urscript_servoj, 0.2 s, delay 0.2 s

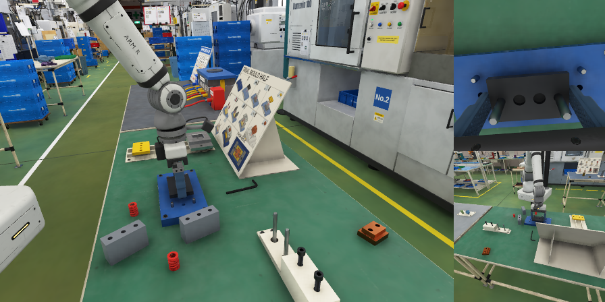R joints -39 36 112 -1 31 23, 447 309 44, 2 0 -100, 29 -96 0, 94. Torso joints 512. Base. Camera 598 -315 405, -4 91 -40, 100 2 -4
servoj([-0.6776, 0.6291, 1.9630, -0.0117, 0.5343, 0.3950])
rq_move(37)
set_torso([0.512])
set_base([0.000, 0.000, 0.0000])

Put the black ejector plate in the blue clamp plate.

servoj([-0.6787, 0.6493, 1.9633, -0.0111, 0.5131, 0.3959])
rq_move(61)
set_base([0.000, 0.000, -0.0001])
